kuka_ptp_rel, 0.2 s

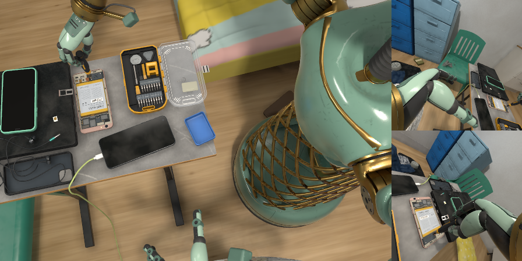R joints 120 40 43 64 -44 -39 -23, 545 -239 112, 7 1 -100, 89 45 7, 5, tips 11 31 104, 20 48 104, 6 48 105. L joints 170 22 -14 119 -109 30 150, 426 165 212, 19 -87 -45, -88 -35 32, 81, tips 13 10 103, 18 -89 104, 3 -89 105. Torso joints 419. Camera 398 200 853, -7 -29 -95, -97 22 0

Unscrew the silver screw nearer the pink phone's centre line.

R: PTP_REL {A1 -2.34, A2 0.19, A3 3.66, A4 -3.91, A5 2.39, A6 -4.25, A7 -7.16}
R: GRIP(0.0)
L: PTP_REL {A1 0.13, A2 0.01, A3 -0.06, A4 0.11, A5 0.00, A6 -0.01, A7 -0.04}
